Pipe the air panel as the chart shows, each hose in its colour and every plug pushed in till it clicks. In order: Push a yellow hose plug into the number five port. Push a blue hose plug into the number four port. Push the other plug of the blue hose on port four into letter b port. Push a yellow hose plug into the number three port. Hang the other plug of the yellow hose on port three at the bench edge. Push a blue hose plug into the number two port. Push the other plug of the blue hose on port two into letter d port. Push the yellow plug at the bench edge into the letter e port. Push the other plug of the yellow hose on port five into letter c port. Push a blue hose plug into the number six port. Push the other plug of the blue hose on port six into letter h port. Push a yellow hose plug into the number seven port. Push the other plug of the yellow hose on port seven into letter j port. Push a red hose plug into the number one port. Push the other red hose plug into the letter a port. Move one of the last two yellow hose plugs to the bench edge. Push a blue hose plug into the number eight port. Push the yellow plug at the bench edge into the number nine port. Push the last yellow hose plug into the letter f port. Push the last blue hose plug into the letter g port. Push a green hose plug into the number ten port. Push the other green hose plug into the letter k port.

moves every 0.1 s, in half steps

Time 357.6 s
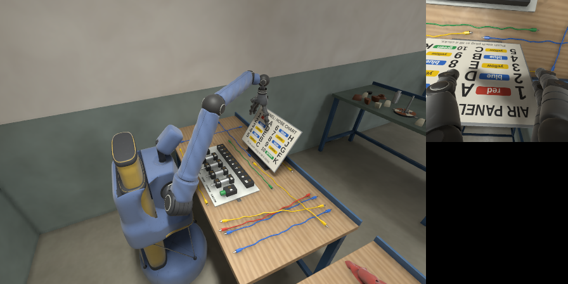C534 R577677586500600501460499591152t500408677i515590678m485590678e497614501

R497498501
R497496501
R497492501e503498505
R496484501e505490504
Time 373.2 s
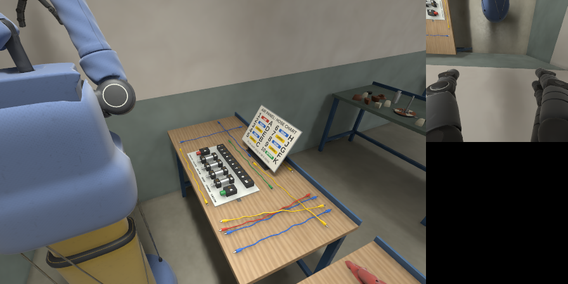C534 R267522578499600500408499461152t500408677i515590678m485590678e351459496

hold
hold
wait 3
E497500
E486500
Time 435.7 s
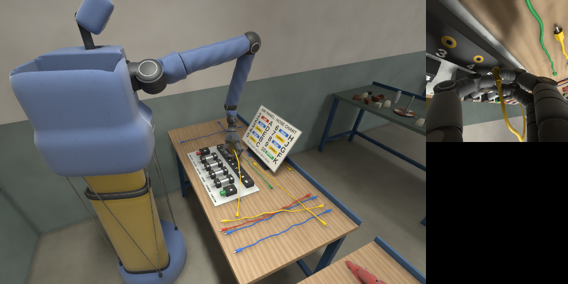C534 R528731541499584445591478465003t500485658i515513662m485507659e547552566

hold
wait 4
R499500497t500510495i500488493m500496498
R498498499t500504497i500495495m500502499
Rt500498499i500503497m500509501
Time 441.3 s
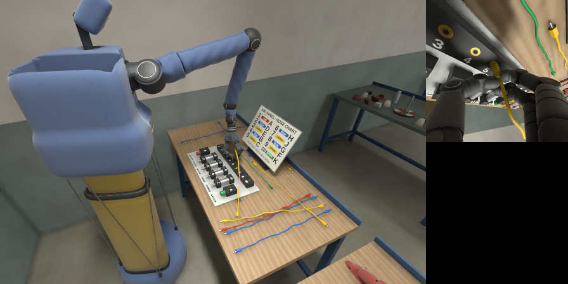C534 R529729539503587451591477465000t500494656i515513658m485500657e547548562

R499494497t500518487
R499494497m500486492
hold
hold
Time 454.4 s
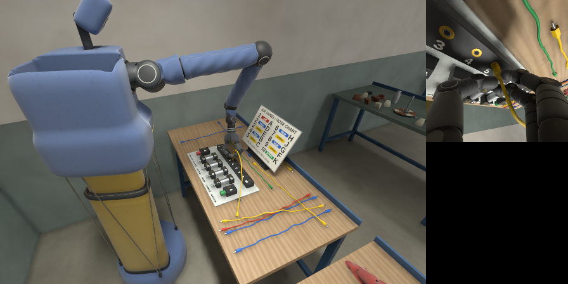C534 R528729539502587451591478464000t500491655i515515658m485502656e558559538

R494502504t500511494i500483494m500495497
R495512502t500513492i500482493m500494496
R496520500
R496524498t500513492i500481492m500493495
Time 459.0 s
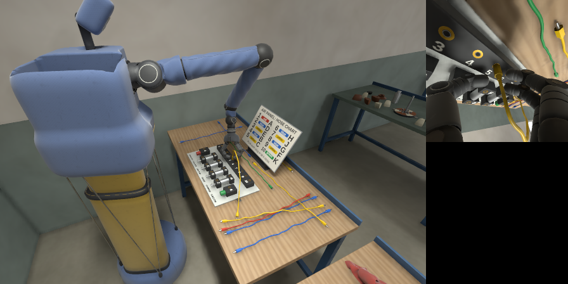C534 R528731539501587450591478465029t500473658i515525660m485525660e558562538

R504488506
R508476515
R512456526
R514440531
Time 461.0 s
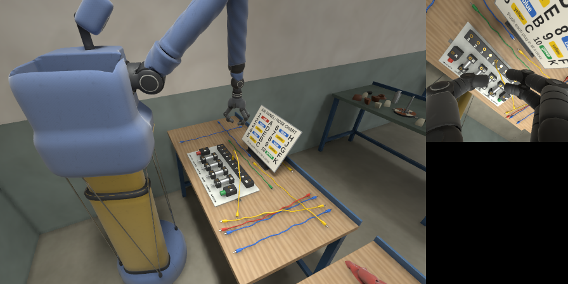C534 R533666548500600500591500459029t500473658i515525660m485525660e521478505

hold
hold
B503500503
B512502514
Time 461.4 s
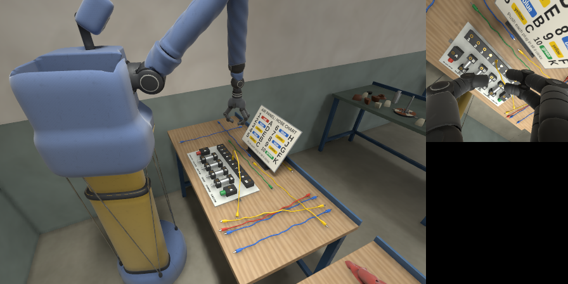C534 R533666549500600500591500460029t500473658i515525660m485525660e521478506

B525504529
B537506542
B545508551
B548509554
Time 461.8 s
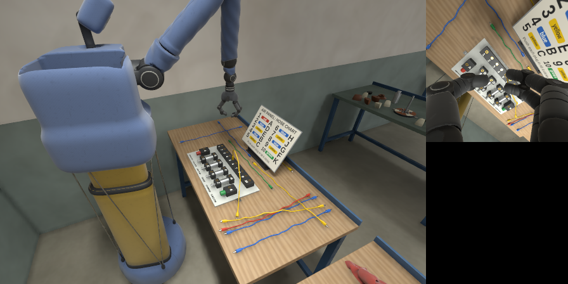C534 R523666574500600500595500468029t500473658i515525660m485525660e514478537

B545508550
B536506540
B522503526
hold
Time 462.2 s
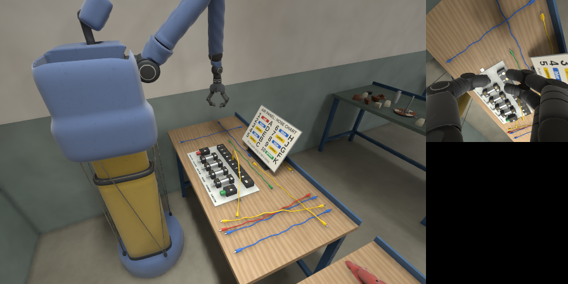C534 R504666614501600499598499481029t500473658i515525660m485525660e503478567

hold
hold
hold
hold
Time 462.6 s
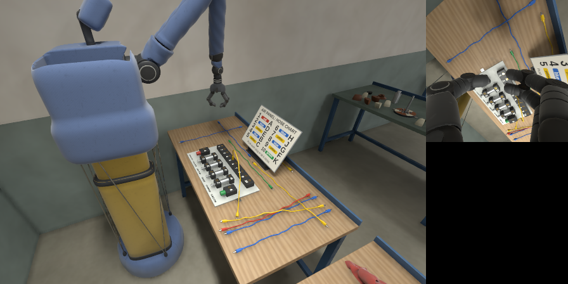C534 R505666612500600500598500481029t500473658i515525660m485525660e503478569

hold
hold
R498496496
hold
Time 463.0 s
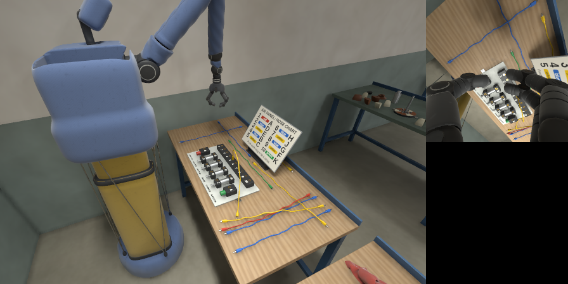C534 R504666614500600500598500481029t500473658i515525660m485525660e503478569

hold
R510498510500502500500
R520502526500504500500
R533520542500510500500
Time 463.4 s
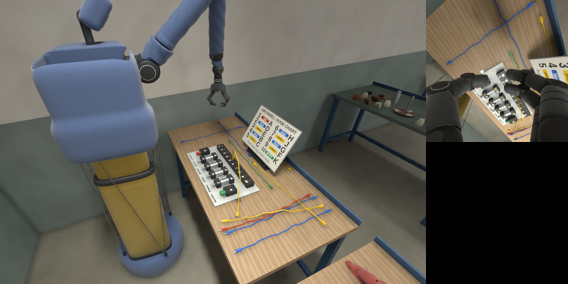C534 R506666616500600500598500480029t500473658i515525660m485525660e503479570

R542542553500518500500
R553562565500530500500
R560574570501538498500
R561580571501542498500
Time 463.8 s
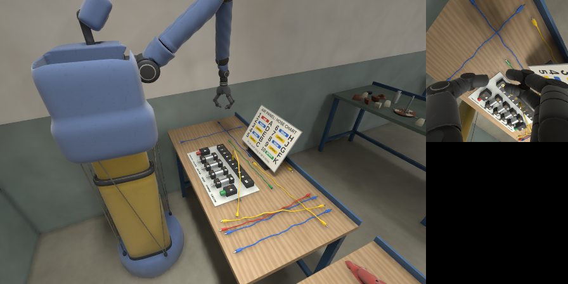C534 R517678629499600499592500461029t500473658i515525660m485525660e514493578

R558580569501546498500
R555580569502548497500
R557580567502548497500
R557582567501548496500
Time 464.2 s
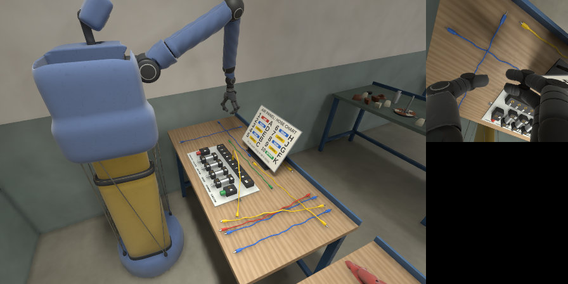C534 R530696644499600499574500433029t500473658i515525660m485525660e525514586

R557584567501548496500
R555588569502544497500
R555586566502540497500
R550576557502532497500
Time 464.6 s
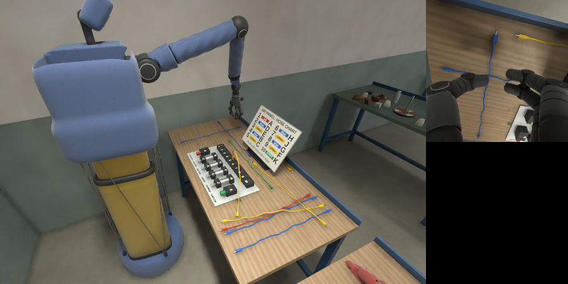C534 R542715658499600499549500413029t500473658i515525660m485525660e533538592

R540564547502522497500
R527548531502512497500
R515532520
R507514511501502498500
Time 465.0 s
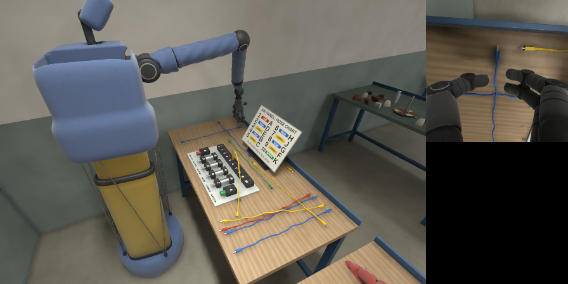C534 R548726666499600500540500408029t500473658i515525660m485525660e536554595

hold
hold
hold
hold
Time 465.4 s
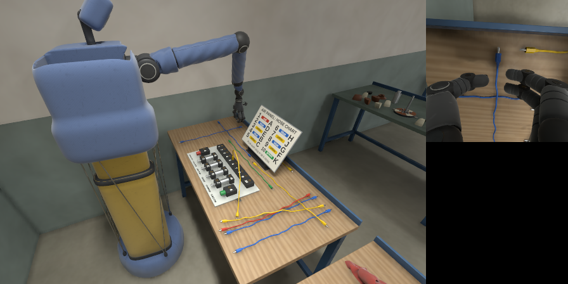C534 R549727667500600500539500408029t500473658i515525660m485525660e536555595

hold
hold
hold
R497496498
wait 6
R506510499
R513526503
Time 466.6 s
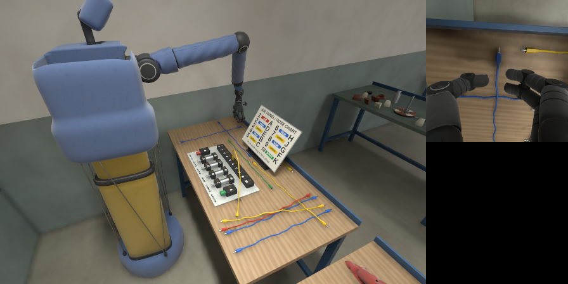C534 R549727667500600500539500408029t500473658i515525660m485525660e536556595

R520542503
R520550503501498498500
R516556502
R509556502
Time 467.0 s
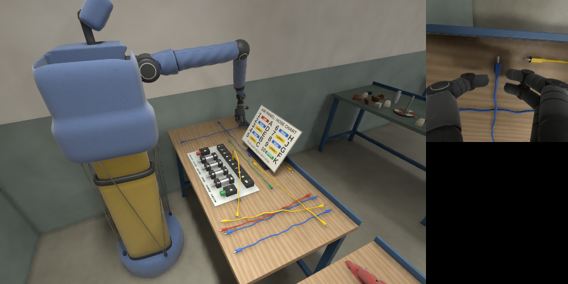C534 R553738668500600500540500408029t500473658i515525660m485525660e537568596

R503544500
R500528497
R498514496
R498506496
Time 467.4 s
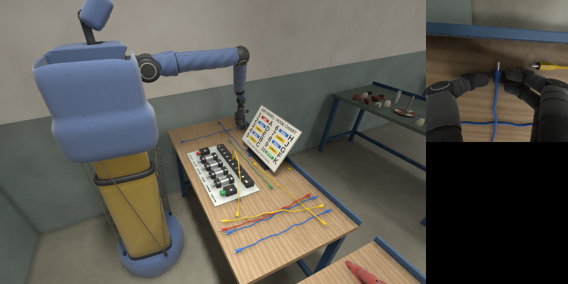C534 R554746669500600500540500408029t500473658i515525660m485525660e537575596

R498502499
hold
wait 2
R498502499
R500504497
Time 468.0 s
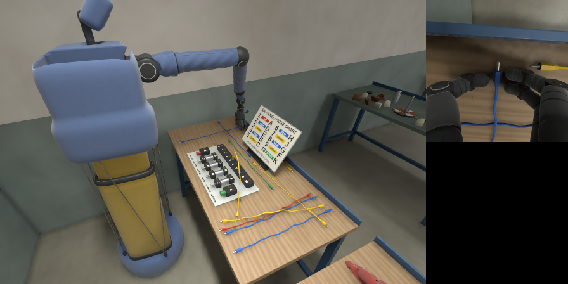C534 R554746669500600500540500408029t500474658i515525660m485525660e537576596

hold
Rt500500501
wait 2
Rt500504501i500495501m500496501
hold
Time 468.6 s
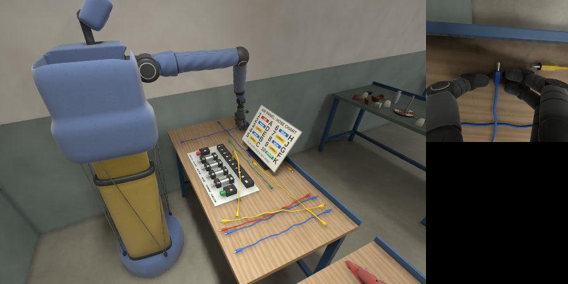C534 R554746669500600500540500408027t500475658i515524660m485524660e537576596

R497502498i500495500m500495500
Rt500503500i500495500m500495500
Ri500495500m500495500
Rt500503500i500495500m500496500
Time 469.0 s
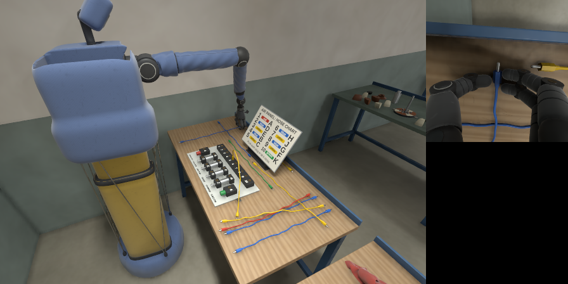C534 R554747669500600500540500408017t500479658i515518660m485518659e537576596

Rt500503501i500496501m500496501
Rt500503501i500496501m500496501
R498502496t500499501i500500501m500496501
Ri500501500m500495500
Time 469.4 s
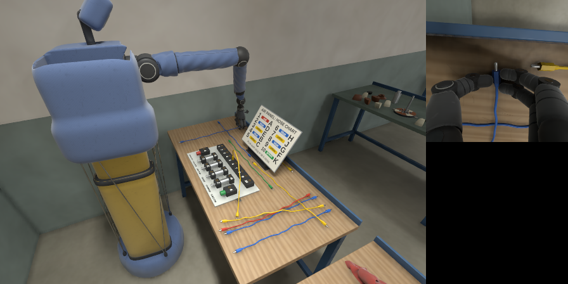C534 R554746669501600500540500408011t500481658i515514660m485514660e537576596

Rm500495500
Rt500502500i500499500m500499500
Rt500505498i500495498m500498498
Rt500509496i500493497m500495497
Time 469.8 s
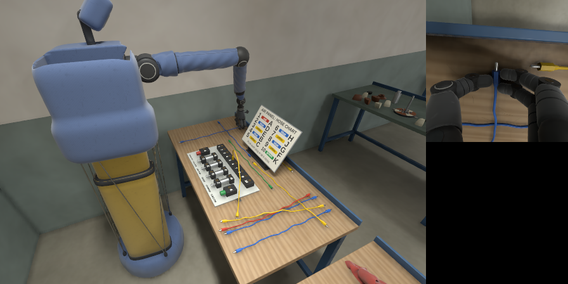C534 R554747669500600500540500408009t500481658i515514660m485512660e537576596

Rt500509496i500492497m500494497
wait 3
Rt500507497
Ri500494498m500495498
Rt500505498i500495498m500496498
hold
Rt500504499i500496499m500497499
Rt500503500i500497500m500498500
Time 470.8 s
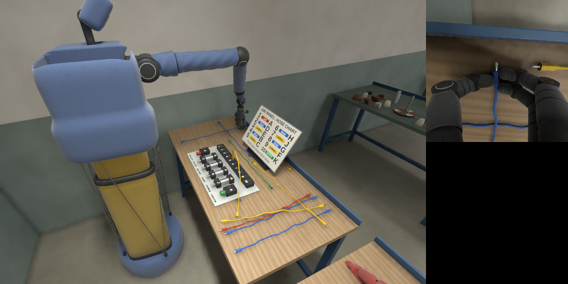C534 R554747669501600500540500408008t500482658i515513660m485511659e537576596

R498498496
R498494496
R498488496
R497480498t500504498
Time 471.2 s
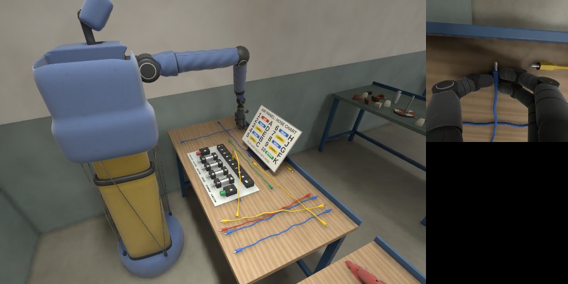C534 R554746669500600500540500408007t500483659i515513660m485511660e537575596

R497480498i500496498m500497498
Rm500497499
R500494497t500504498i500496498
Rm500496498
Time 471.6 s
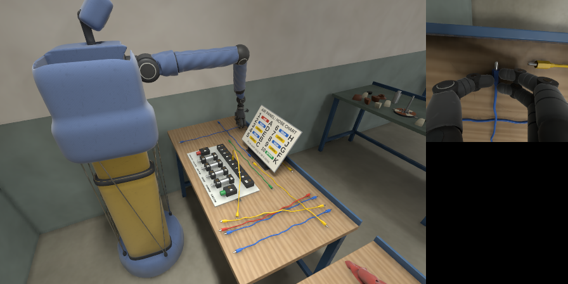C534 R554744669500600500540500408006t500483658i515512660m485511660e537573596

Rt500505498i500495498
R498492499
R501478498t500506497m500495498
R507464501
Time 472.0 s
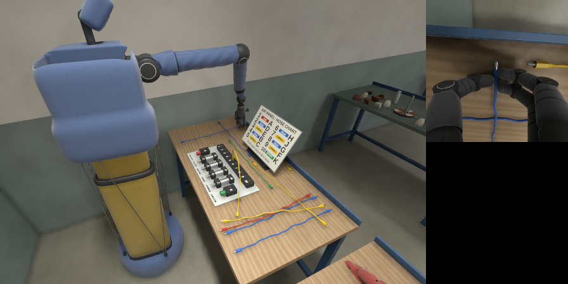C534 R554742669500600500540500408005t500483659i515512660m485510660e537572596

R521450506t500507496i500494497m500494497
R538446517
R563450529t500508496i500493497m500493497
R583466537499498502500
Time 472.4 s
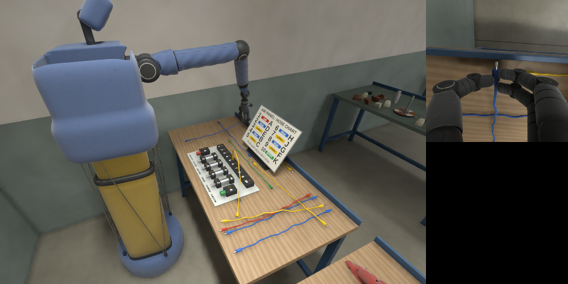C534 R564732674500600500540500408005t500483659i515512660m485510660e537567596

R593486543t500509495i500492496m500493496
R592504542
R576516532
R560520521
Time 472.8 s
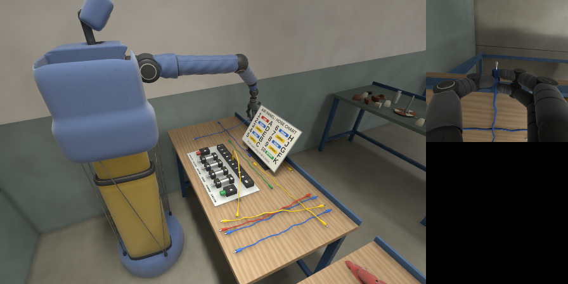C534 R583734682499600500541500409005t500483659i515512660m485510661e536587598

R539520512
R522516507
R507508501
hold
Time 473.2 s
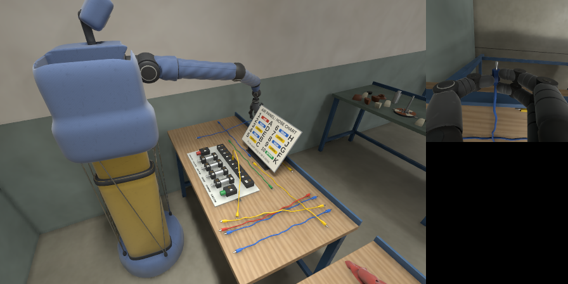C534 R587737684499600500541500409005t500483659i515512660m485510660e533600601

R499496494
hold
R498496496501500498500
hold
R498494493t500507496i500494497m500494497
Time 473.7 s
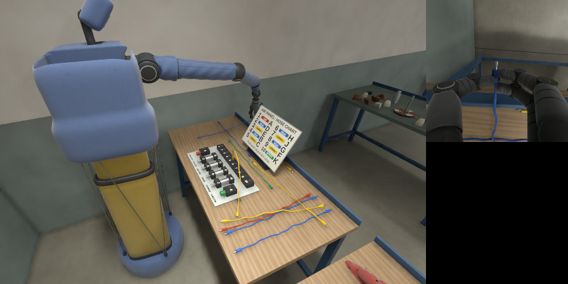C534 R587737685500600500541500409005t500483659i515512660m485510660e533601601

Rt500503499i500498499m500498499
Rt500499500i500501500m500501500
Rt500498500i500502500m500502500
Rt500496500i500504500m500504500
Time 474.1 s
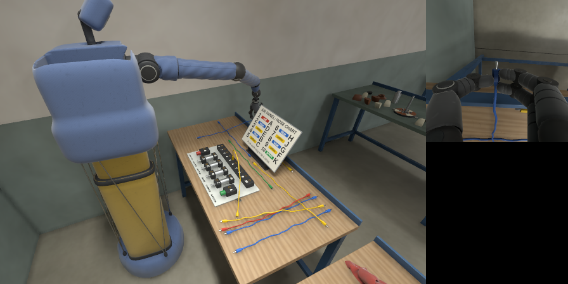C534 R588737684500600500541500409006t500483659i515513661m485510660e534600601

Rt500495500i500505500m500506500
Rt500489501i500512500m500514500
Rt500493500
hold
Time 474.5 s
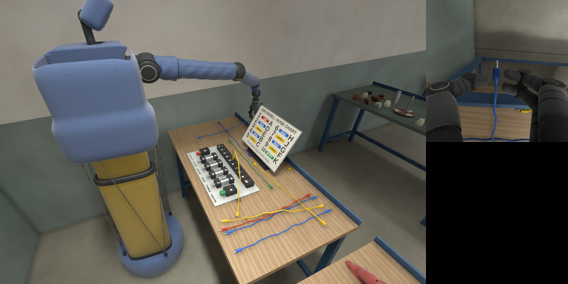C534 R588737684500600500541500409027t500473660i515523660m485522660e534600601

hold
hold
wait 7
R498492493
R498482493
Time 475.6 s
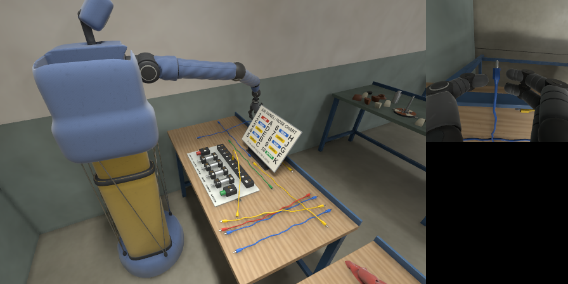C534 R588737684500600500541500409031t500472659i515526661m485525660e534600601

R497470490
R497460478
R497454465
R493460451
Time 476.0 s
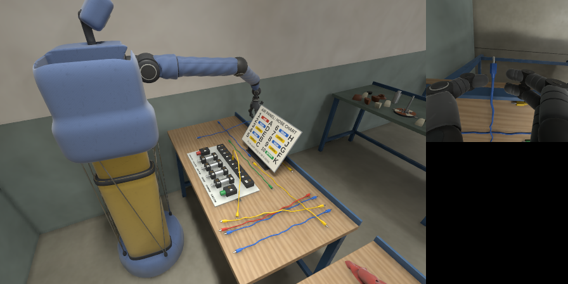C534 R587731681500600500541500409031t500472659i515526661m485526660e536589598

R488472447
R483482456
R486488469
R492494481
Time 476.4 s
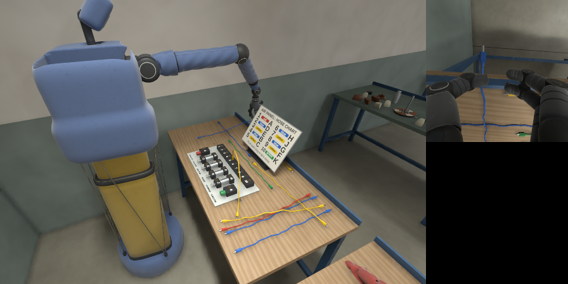C534 R585727673501600500541500409031t500472659i515526661m485526660e537571597

hold
hold
hold
hold
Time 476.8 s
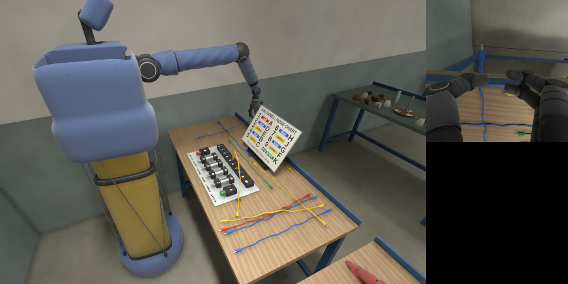C534 R585728673500600500541500409031t500472659i515526661m485526660e537570597

hold
R497494495
R495492493
hold
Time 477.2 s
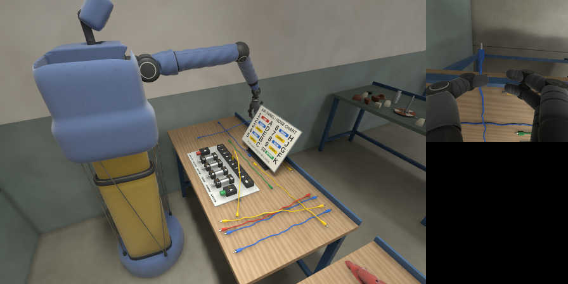C534 R584727672500600500541500409031t500472659i515526661m485526660e537569597

R498494496
hold
hold
hold
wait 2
